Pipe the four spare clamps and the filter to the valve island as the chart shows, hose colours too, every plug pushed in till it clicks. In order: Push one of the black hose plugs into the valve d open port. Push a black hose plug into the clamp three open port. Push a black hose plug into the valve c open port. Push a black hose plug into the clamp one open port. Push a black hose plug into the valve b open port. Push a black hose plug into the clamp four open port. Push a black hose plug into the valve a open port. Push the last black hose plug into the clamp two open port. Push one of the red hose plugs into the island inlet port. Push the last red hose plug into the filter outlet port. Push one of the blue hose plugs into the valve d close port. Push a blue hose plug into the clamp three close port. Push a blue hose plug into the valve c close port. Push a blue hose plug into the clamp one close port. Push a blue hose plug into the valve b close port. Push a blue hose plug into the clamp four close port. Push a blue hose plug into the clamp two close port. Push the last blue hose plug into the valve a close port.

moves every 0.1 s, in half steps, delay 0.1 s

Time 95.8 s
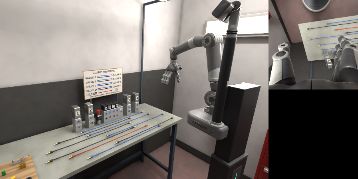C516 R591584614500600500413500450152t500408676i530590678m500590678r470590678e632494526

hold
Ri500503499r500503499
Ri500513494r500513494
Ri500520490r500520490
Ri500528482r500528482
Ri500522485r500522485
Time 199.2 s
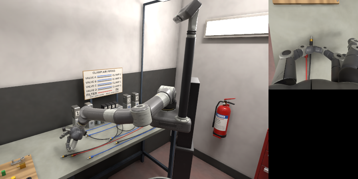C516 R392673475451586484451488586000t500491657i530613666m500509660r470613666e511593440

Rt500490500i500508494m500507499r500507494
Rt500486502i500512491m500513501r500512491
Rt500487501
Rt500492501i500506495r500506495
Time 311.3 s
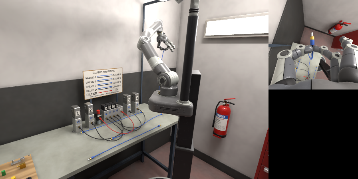C516 R584513688538586534581488442000t500487659i530594677m500507663r470594677e521500586

hold
hold
hold
hold
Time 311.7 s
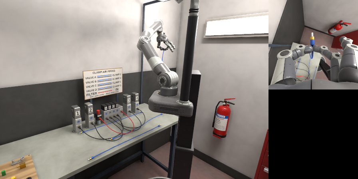C516 R584513688538586534581488442000t500487659i530594677m500507663r470594677e521500586

hold
hold
hold
hold
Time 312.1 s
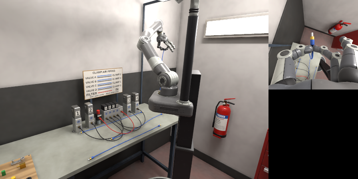C516 R584513688538586534581488442000t500487659i530594677m500507664r470594677e521500586

hold
hold
hold
hold
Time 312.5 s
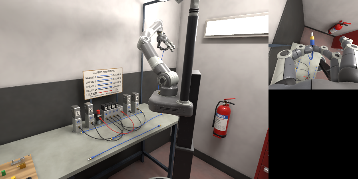C516 R584513688538586534581488442000t500487659i530594677m500507664r470594677e521500586

hold
R488506492500492500500
R476512483500482500500
R461516471500472500500
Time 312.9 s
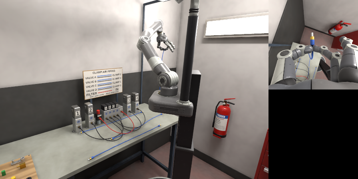C516 R583514688536586536583488446000t500487659i530594677m500507664r470594677e517498582

R449522464500464500500e453478432
R437532454498458500500
R428540448498454500500
R422546441498454500500
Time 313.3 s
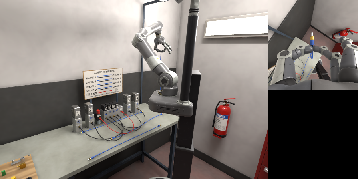C516 R570521679524586545595488473000t500487659i530594677m500507664r470594677e507492563

R421548437496458501500
R421552437494462501500
R424554439494466499500e483490418
R425556438494468499500e482496424
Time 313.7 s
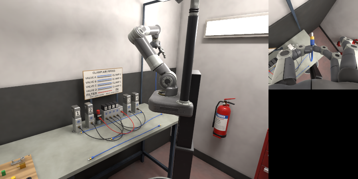C516 R552532665508587549599488505000t500487659i530594677m500507664r470594677e503487541

R425556436494470499500
R427556436494474501500
R429558437494476501500
R430560439494476499500
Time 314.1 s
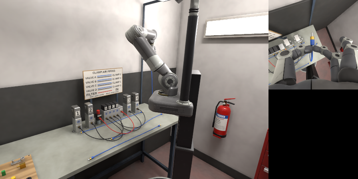C516 R535545651498588547595488527000t500487659i530594677m500507664r470594677e500487525

R429562437494478499500
R432566439496480499500
R434568440496480499500
R437572442496482499500t500521485m500465469
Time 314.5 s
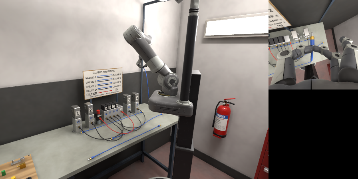C516 R519559637492590544589487543000t500487659i530594677m500507664r470594677e497490511

R441576443498484498500
R443578445498486498500t500522484m500464467
R443580445498488500500
R446582448498490500500
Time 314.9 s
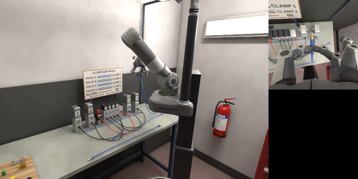C516 R506577624488590541583487554000t500487659i530594677m500507664r470594677e495496500

R448584450498490500500
R451586451498492500500
R453590453500494500500
R455592454502494502500
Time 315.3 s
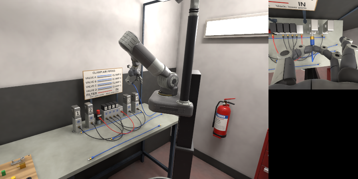C516 R494596613485591539580487559000t500487659i530594677m500507664r470594677e491503492

R457592454502494502500e476550466
R462594457504496499500
R463596459506498501500
R465600462508498500500
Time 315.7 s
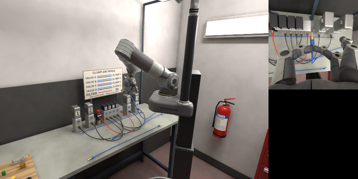C516 R485618604484590541577485562000t500487659i530594677m500507664r470594677e485517484

R471602467510498500500
R477606476514500499500e482630443
R480606484516504499500e493644440
R478602494514504499500e499636457
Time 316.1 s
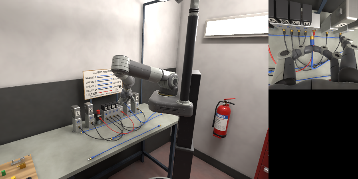C516 R479641597486586549577478560000t500487659i530594677m500507664r470594677e481545472

R477592505512502499500e501614475
R477570517506500501500e494580499
R479544519
R486522513
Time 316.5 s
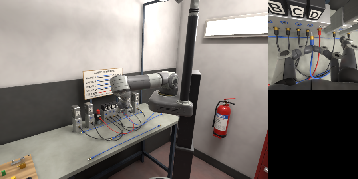C516 R474659599487582556578474557000t500487659i530594677m500507664r470594677e480563471

hold
Rt500521485m500465469
Rt500518488i500496501m500469475r500496501
Rt500515490i500494502m500474479r500493503
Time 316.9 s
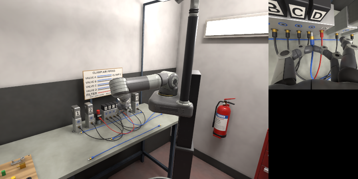C516 R473661600487582555578474557000t500487659i530594677m500507664r470594677e479564472

Rt500512493m500479484r500495502
Ri500499500r500499500
Ri500503499r500503499
Ri500504499r500505498
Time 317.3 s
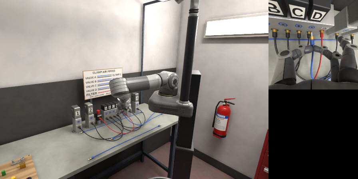C516 R473661600487582555578474557000t500487659i530589678m500508664r470589678e479564472

R497500505500502500500i500504499
R490500510500506498500
R487500515498506498500i500501499r500502499
R487500515498504498500
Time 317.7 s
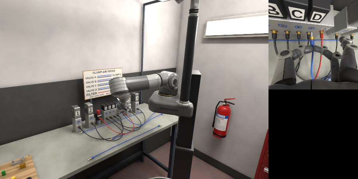C516 R471661602489582555579474555000t500486659i530593677m500508664r470593677e477561475

R489500515
R488500513i500501500
R490500512
R489498515t500513492m500477483
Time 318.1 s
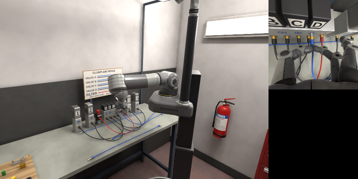C516 R469661605490583555580474554000t500487659i530594676m500508664r470594676e475559479

R488498519t500515491m500474480
R489500523t500517489m500471476
R487500525t500519487m500468473
R488500521t500520486m500466470
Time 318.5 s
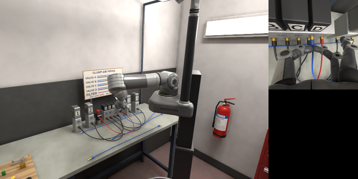C516 R468661607490583555580474555000t500487658i530594677m500508664r470594676e474559481

R489498517t500522485m500463467
R487500517
R489500515
R492500510
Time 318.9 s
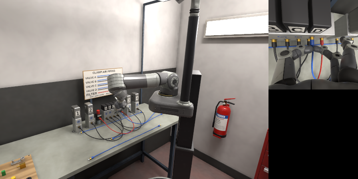C516 R467661607490583555579474555000t500487658i530594677m500508663r470594676e474559481

R497500505
R500500500
R503500497
hold
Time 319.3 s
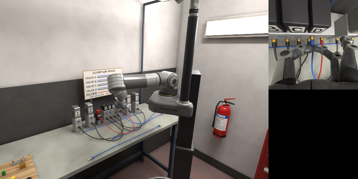C516 R468661606490583555580474554000t500487658i530594677m500507664r470594676e475559480

Rt500519487i500498501m500467472r500498501
Rt500516489i500496502m500471477r500496502
Ri500497501r500498501
Rt500514490i500502499m500474479r500502499
Rt500506495i500516492m500488488r500516492
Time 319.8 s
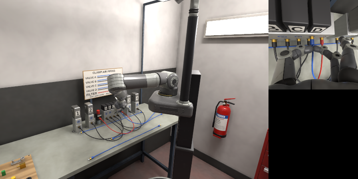C516 R468661606490583555580474554000t500487658i530592678m500508664r470592677e475559480

Rt500496499i500523487m500505495r500528484
Rt500492499i500519489m500511496r500521488
Rt500491500i500516489m500512497r500516489
Ri500514490r500509492
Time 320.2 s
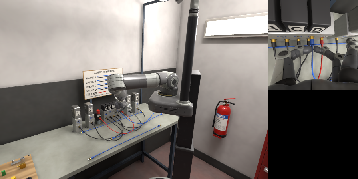C516 R468661606490583555580474554011t500481657i530614665m500516659r470617664e475559480

Rt500498501m500504501r500508493
Rm500500501
Rr500505496
hold
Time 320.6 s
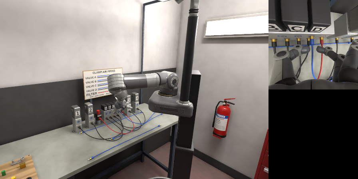C516 R468661606490583555580474554017t500479658i530623658m500519660r470622659e475559480

hold
Ri500502498r500501499
R501492496
R503480485
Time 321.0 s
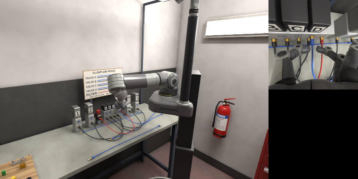C516 R468660606490583555580474554017t500479658i530623658m500519660r470625657e475559479

R514470470
R532466456500502500500
R558472475498510500500
R583484517498524502500
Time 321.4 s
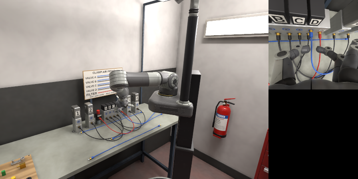C516 R475654599491583555582474552017t500479658i530623659m500519660r470625657e479552473

R597496553497532503500
R599500569497534503500
R597500571498536502500
R599500571498536502500
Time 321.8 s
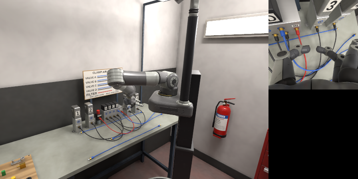C516 R497653613503584554593477529017t500479658i530623659m500519660r470625657e471553489

R597500571499536504500
R595500574499536504500
R595500572498536502500
R597500571500536502500
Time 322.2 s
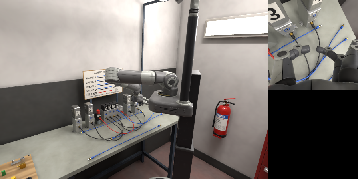C516 R519653629515585550598481502017t500479658i530623659m500519660r470625657e465553515

R597498571501536504500
R595498572501536504500
R595500572501536504500
R595504570501534504500
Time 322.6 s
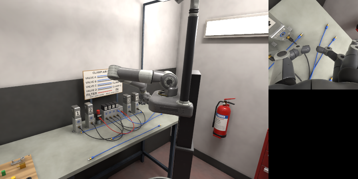C516 R542653645526586545595484474017t500479658i530623659m500519660r470625657e467553544

R592516568503534503500
R588538565502532502500
R571558554502526502500
R553570540502520502500
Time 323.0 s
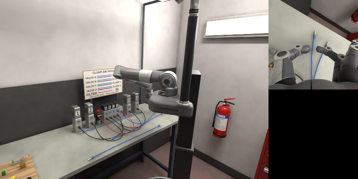C516 R561661659534586538587487452017t500479658i530623659m500519660r470625657e475560568

R536564527502514502500e523562540
R522550518502508500500
R510532510502504500500
R505514503
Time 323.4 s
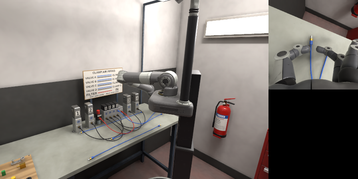C516 R567673664537586536583487445017t500479658i530623659m500519660r470625657e480570575

hold
hold
R498500498
hold
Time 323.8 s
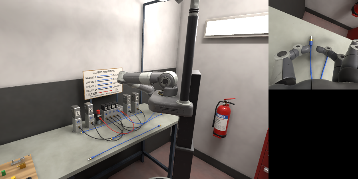C516 R567673664537586536583488445017t500479658i530623659m500519660r470625657e480571575

R500504500
R500522498
R498540498500502500500
R498544498
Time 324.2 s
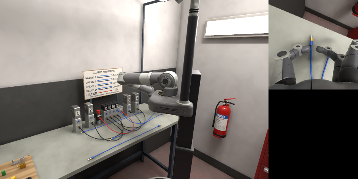C516 R567678663537586536582488445017t500479658i530623659m500519660r470625657e480574575

R498538500
R500530500
R500522500
hold
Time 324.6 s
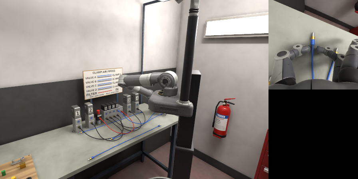C516 R567684664537586536582488444016t500480657i530623659m500519660r470625657e481578576

R502508498
Rt500504501i500502498m500495500
hold
Rm500495500
Rt500503501m500495500
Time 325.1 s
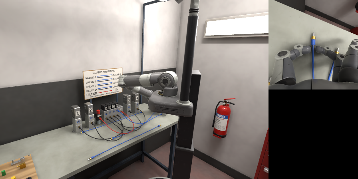C516 R566685664537586536582488444009t500483657i530622659m500515660r470625657e481578576

Rm500495500
Rt500502501m500495500
Rt500502501m500495500
Rt500503501m500495500
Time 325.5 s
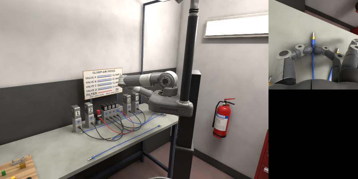C516 R566685664537586536582488444001t500485657i530622659m500510660r470625657e481578576

R503500497m500494499
R503490497t500504501m500497499
R502476500t500507496i500501499m500486491r500497503
R500460500t500515490i500497502m500474481r500493506
